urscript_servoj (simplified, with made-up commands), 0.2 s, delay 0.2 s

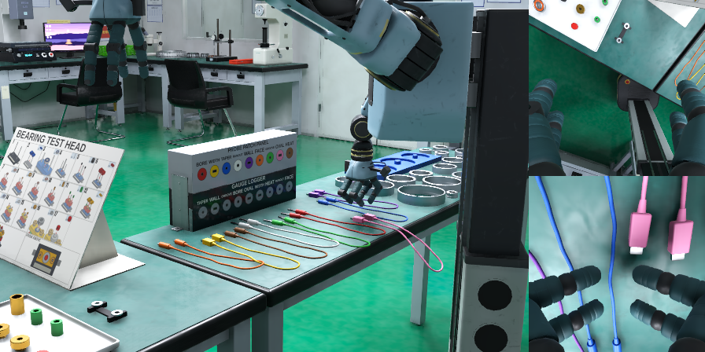R joints 36 106 -102 107 84 -25 -54, 164 -530 22, -1 0 -100, 55 84 0, 24, tips 19 -20 109, 19 20 109, -19 20 109, -19 -20 110. L joints 126 38 -111 78 -64 98 -53, 523 226 442, 0 0 -100, 0 -100 0, 112, tips 19 66 131, 19 -66 131, -19 -66 131, -19 66 131. Torso joints 776. Base. Camera 69 1250 538, 19 -95 -24, -98 -20 0
right: servoj([0.6279, 1.8487, -1.7744, 1.8646, 1.4709, -0.4387, -0.9446])
right: rq_move(199)
right: set_thumb([0.019, -0.020, 0.109])
right: set_index([0.019, 0.020, 0.109])
right: set_middle([-0.019, 0.020, 0.109])
right: set_ring([-0.019, -0.020, 0.110])
left: servoj([2.1913, 0.6670, -1.9422, 1.3633, -1.1115, 1.7048, -0.9332])
left: rq_move(0)
left: set_thumb([0.019, 0.066, 0.131])
left: set_index([0.019, -0.066, 0.131])
left: set_middle([-0.019, -0.066, 0.131])
left: set_ring([-0.019, 0.066, 0.131])
set_torso([0.776])
set_base([0.000, 0.000, 0.0000])

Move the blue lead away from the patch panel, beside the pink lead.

right: servoj([0.6792, 1.6738, -1.7556, 1.5198, 1.8332, -0.5083, -1.3274])
right: rq_move(201)
right: set_ring([-0.019, -0.020, 0.109])
left: servoj([2.1917, 0.6683, -1.9424, 1.3649, -1.1115, 1.7046, -0.9330])
set_base([0.000, 0.000, 0.0003])
